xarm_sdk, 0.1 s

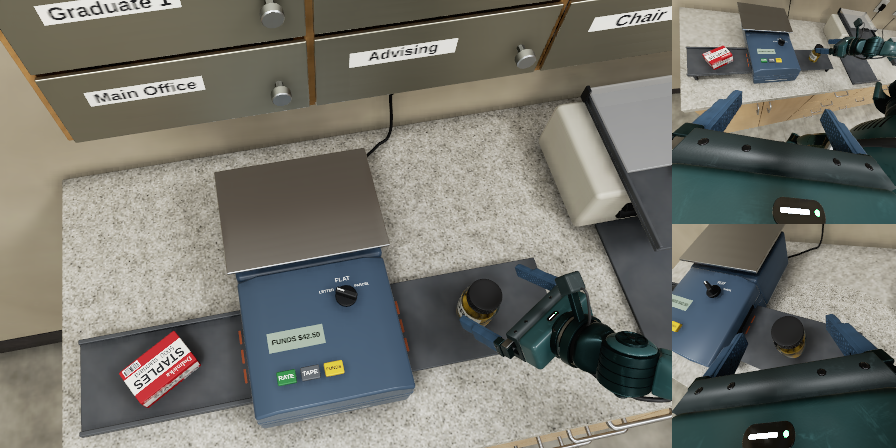R 309 -488 159, 77 -21 -60, -26 -97 1, 110. L 320 56 392, 25 -76 -60, -93 -37 8, 110. Camera 347 -107 999, 24 -37 -90, -83 -56 1
right.set_servo_cartesian([309.5, -487.9, 159.5, 178.7, -53.1, -13.8])
right.set_gripper_position(848)
left.set_servo_cartesian([320.1, 55.5, 392.1, 172.7, -52.7, -62.6])
left.set_gripper_position(850)

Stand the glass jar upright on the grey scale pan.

right.set_servo_cartesian([314.4, -489.4, 144.1, 178.9, -52.8, -14.0])
left.set_servo_cartesian([320.1, 55.6, 392.1, 172.7, -52.7, -62.6])
